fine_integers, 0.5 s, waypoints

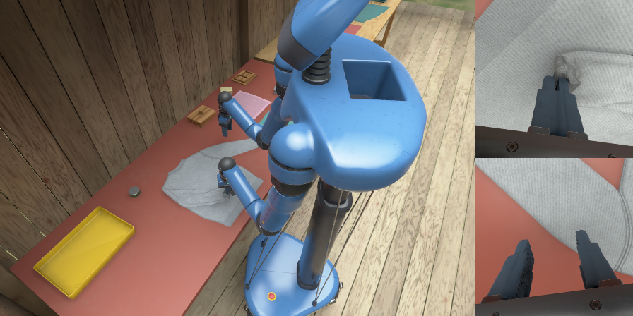R 386 -504 913, 0 0 -100, 27 96 0, 49. L 334 -134 859, 5 -15 -99, 97 24 1, 3. Base. Camera 147 762 2055, 10 -68 -73, -99 -11 -3
38642,-50423,91257,4303,31109,-1,4903,33400,-13370,85895,18535,23677,-1286,285,0,0,0

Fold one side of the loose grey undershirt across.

38666,-50423,91276,4303,31110,0,4903,31825,-15675,82674,19951,23343,-3251,0,1,2,1
